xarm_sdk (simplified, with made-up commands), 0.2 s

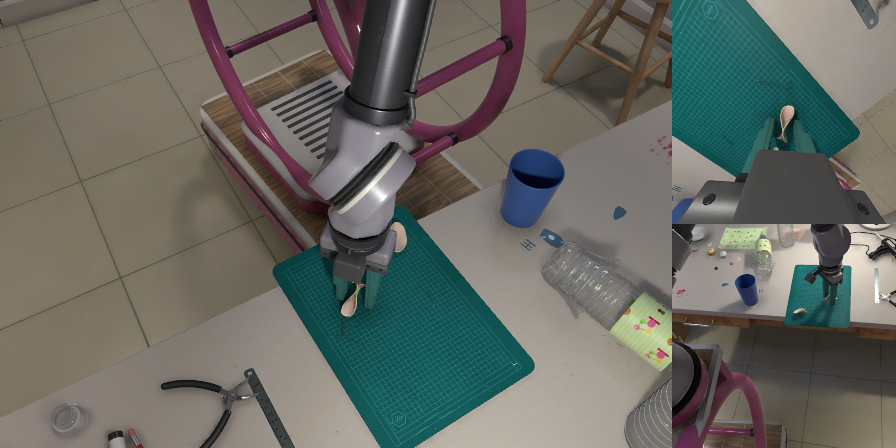R 664 -444 763, 0 0 -100, -82 -57 0, 28. Camera 972 -698 1464, -48 34 -81, 58 81 0
arm.set_servo_cartesian([664.0, -444.3, 762.9, -179.8, -0.1, -55.2])
arm.set_gripper_position(296)

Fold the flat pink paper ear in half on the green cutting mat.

arm.set_servo_cartesian([663.9, -444.2, 763.2, -179.8, -0.1, -55.2])
